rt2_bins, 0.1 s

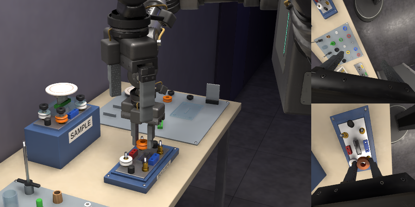R 468 -43 98, 0 0 -100, -96 27 0, 34. L 420 360 400, 0 0 -100, -61 79 0, 110. Camera 268 1093 728, 13 -90 -41, -99 -15 1

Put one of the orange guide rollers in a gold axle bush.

0 126 132 125 128 128 128 196 128 128 128 128 128 128 0
